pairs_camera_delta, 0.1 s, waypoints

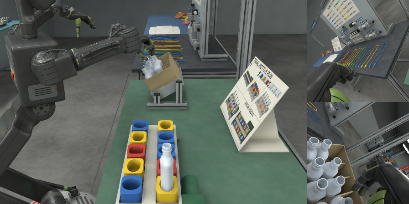R -23 -240 1614, 52 80 32, 62 -60 50, 32, tips 15 23 124, 24 71 126, 6 71 125, -10 40 66, -21 39 60. L -379 -400 1771, 23 78 58, -62 58 -53, 96, tips 15 12 123, 21 -106 124, 4 -106 125, -13 -107 122, -28 -104 102. Base. Camera 654, -2 -92 -39

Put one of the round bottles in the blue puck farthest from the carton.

R: position x=+0 y=+1 z=-2 rotation rx=+0.1 ry=-0.2 rz=+0.3 grip=+1 thumb thumb_x=+0 thumb_y=+0 thumb_z=+0 index index_x=+0 index_y=+1 index_z=+0 ring ring_x=+0 ring_y=+0 ring_z=+0 little little_x=+0 little_y=+0 little_z=+0 | L: position x=+0 y=+0 z=-1 | base forward=+0 left=+0 turn_left=+0.0
